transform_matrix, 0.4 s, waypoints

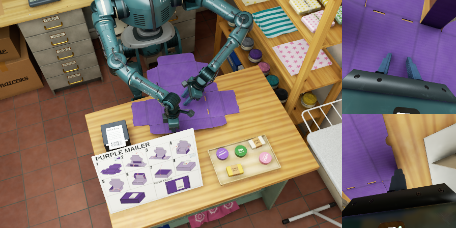R 610 -47 933, 8 -1 -100, 98 -17 8, 0. L 440 64 898, -7 -50 -86, -99 14 0, 40. Base. Camera 1464 -265 2442, -52 13 -84, 29 96 -3
right matrix: 0.167 0.982 0.083 0.610 0.986 -0.167 -0.014 -0.047 0.000 0.084 -0.996 0.933; gripper: 0.000
left matrix: -0.125 -0.990 -0.072 0.440 -0.855 0.144 -0.499 0.064 0.504 -0.001 -0.864 0.898; gripper: 0.040
base: 0.000 0.000 0.000

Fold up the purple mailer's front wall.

right matrix: 0.166 0.983 0.072 0.631 0.986 -0.166 -0.013 -0.049 -0.001 0.073 -0.997 0.897
left matrix: -0.126 -0.990 -0.069 0.441 -0.858 0.144 -0.494 0.063 0.498 -0.003 -0.867 0.885
